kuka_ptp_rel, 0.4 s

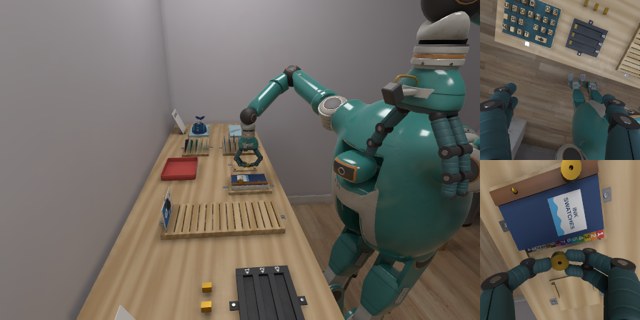R joints 72 115 -84 124 -84 60 -128, 297 -464 69, -1 0 -100, 89 -46 -1, 17, tips 0 -19 129, 12 15 131, -12 14 131. L joints 12 140 27 104 -36 95 -57, 328 292 407, 0 0 -100, 0 -100 0, 126, tips 0 75 145, 12 -74 147, -12 -74 147. Torso joints 463. Base. Camera 707 560 580, -31 -86 -40, -94 34 0

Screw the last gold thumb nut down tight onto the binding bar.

R: PTP_REL {A1 -0.30, A2 -5.07, A3 4.04, A4 7.31, A5 -5.00, A6 2.51, A7 -24.74}
R: GRIP(1.5)
